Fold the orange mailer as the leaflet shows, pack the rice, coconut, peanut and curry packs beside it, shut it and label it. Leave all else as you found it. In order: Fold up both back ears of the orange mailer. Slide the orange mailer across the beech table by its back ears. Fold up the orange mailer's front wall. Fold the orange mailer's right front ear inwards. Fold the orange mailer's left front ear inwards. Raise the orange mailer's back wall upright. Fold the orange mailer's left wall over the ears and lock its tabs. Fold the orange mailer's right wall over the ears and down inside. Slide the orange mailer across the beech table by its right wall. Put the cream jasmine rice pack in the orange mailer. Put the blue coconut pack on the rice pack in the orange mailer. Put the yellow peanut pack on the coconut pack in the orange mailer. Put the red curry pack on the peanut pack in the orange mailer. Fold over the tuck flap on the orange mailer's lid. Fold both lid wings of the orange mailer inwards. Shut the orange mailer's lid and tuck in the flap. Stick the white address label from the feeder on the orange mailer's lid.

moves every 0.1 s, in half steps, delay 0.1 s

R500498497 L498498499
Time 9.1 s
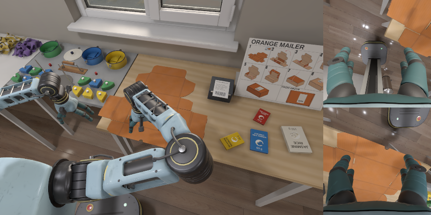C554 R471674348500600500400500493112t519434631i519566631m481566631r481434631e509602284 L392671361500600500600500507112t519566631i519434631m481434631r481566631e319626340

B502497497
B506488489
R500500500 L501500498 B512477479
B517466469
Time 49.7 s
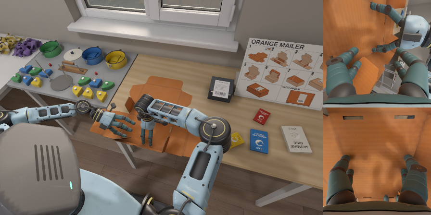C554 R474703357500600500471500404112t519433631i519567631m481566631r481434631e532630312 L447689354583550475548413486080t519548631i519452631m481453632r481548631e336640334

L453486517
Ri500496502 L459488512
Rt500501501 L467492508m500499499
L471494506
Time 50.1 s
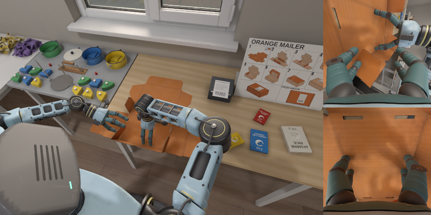C554 R474703357500600500471500404112t519434631i519566631m481566631r481434631e533630312 L438687358583550476548413486080t519548631i519452631m481453631r481548631e332638329

Rr500502501 L469492509502500507500
L468488514503500512500
Rm500496501 L473488513503500512500
L484490508503500510500
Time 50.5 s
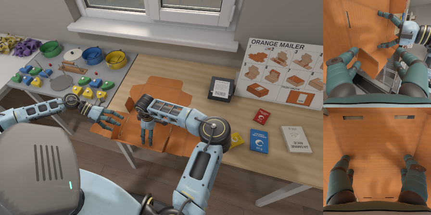C554 R474703357500600500471500404112t519434631i519566631m481566631r481434631e532630312 L433685360581554476552416485080t519548631i519452631m481452631r481548631e330637327

hold
hold
hold
hold
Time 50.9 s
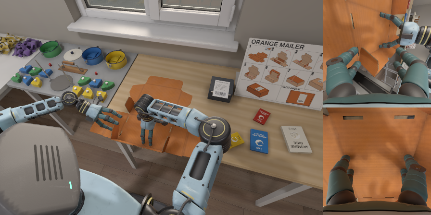C554 R474703357500600500471500404112t519434631i519566631m481566631r481434631e532630312 L432685360579556477554417484080t519548631i519452631m481452631r481548631e330636326

hold
Rt500502500i500496501 L503500500
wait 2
R501492498 L510500527504502518500t500491493i500509491m500512489r500490490e522490531
R498478499i500495502m500496502 L520498554510502534500t500486486i500512488m500515486r500487487
R479476505 L527496574515500548500t500482483i500517484m500518483r500482483
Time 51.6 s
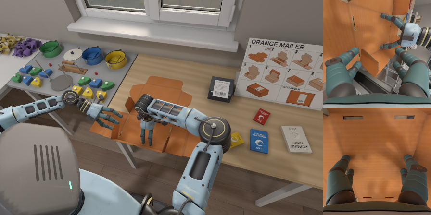C554 R473702357500600500471500404112t519435631i519564632m481564632r481435631e533629312 L433685364575562477560422482065t519540625i519459626m481461624r481540625e333635331

R460482511t500499500i500501500m500501500r500500501 L529496578517498555500t500487486i500514486m500512487r500486486
R449492512i500503499m500503499r500499500 L527496579517496555500t500491490i500511488m500509490r500490489
R450502511 L526500576518492553500t500492495i500509492m500508494r500492493
R465512507 L526508573516488549500t500497498i500508496m500506497r500494497
